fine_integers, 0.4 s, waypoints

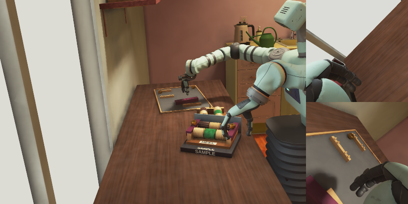R 551 -453 74, 1 -7 -100, 30 -95 7, 35, tips 13 16 104, 20 63 105, 5 64 105. L 423 469 212, 0 0 -100, -100 -9 0, 52, tips 13 -7 105, 18 -72 105, 3 -71 105. Base. Camera 592 1373 625, 8 -95 -31, -99 -6 -8
55114,-45332,7396,30378,4675,-27,3467,1261,1604,10423,1988,6309,10548,543,6353,10482,42331,46888,21167,-23193,21161,25,5195,1316,-695,10460,1807,-7165,10534,325,-7133,10549,0,0,0

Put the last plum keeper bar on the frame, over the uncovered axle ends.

55013,-45465,5166,30405,4747,44,3469,1202,1597,10428,1902,6260,10550,540,6359,10478,42356,46913,21150,-23197,21165,24,5210,1326,-726,10458,1803,-7105,10534,328,-7151,10552,7,65,2
